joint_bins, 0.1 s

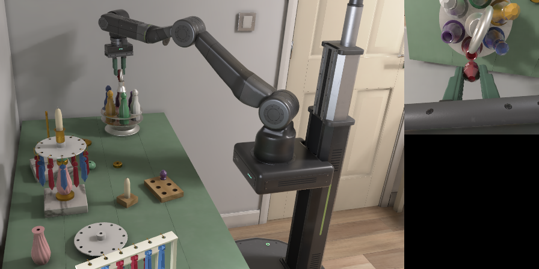R joints 44 66 18 0 96 33, 549 -557 247, 0 1 -100, 97 24 0, 23. Torso joints 449. Base. Camera 785 1353 867, -28 -86 -43, -96 29 6

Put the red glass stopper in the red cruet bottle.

128 128 131 129 124 130 1 128 128 128 128
